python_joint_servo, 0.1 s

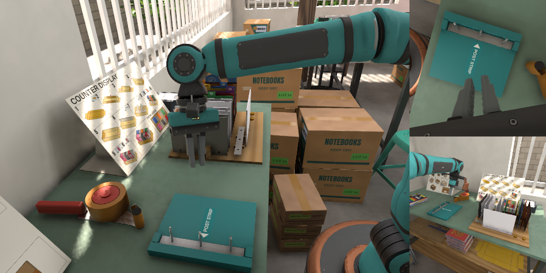R joints 12 1 96 18 86 65, 657 -53 994, 0 31 -95, 98 20 7, 13. Base. Camera 669 472 1369, -5 -86 -51, -99 9 -5
arm.servo_j([0.202, 0.017, 1.682, 0.310, 1.505, 1.130])
arm.gripper.move(0.013)
base.move(0.000, 0.000, 0.000)

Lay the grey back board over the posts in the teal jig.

arm.servo_j([0.272, 0.037, 1.588, 0.245, 1.608, 0.874])
